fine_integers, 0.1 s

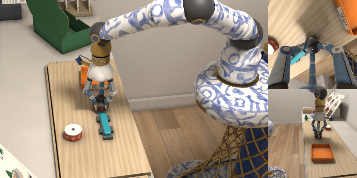R 532 -133 74, 0 0 -100, -100 -1 0, 33, tips 0 -24 146, 21 13 146, -21 12 146. Base. Camera 1024 992 1019, -39 -70 -59, -89 45 5
53186,-13297,7397,22347,-22055,-10,3295,0,-2431,14620,2111,1263,14639,-2119,1235,14632,0,0,0

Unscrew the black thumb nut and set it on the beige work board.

53183,-13294,7404,22347,-22054,-11,2509,0,-2031,14620,1711,963,14639,-1719,1035,14632,21,16,1
